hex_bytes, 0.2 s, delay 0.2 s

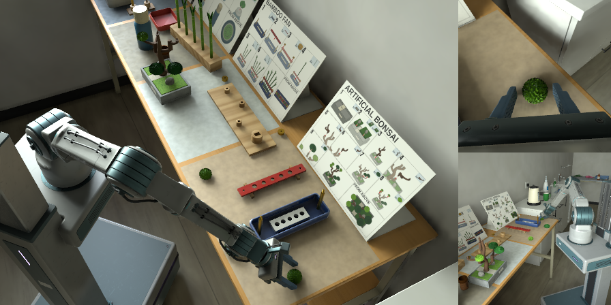R 190 1195 533, 68 72 -11, -14 -1 -99, 60. Base. Camera 1214, 1 77 64, 100 -1 0

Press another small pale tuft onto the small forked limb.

800800800800800800C78800800800
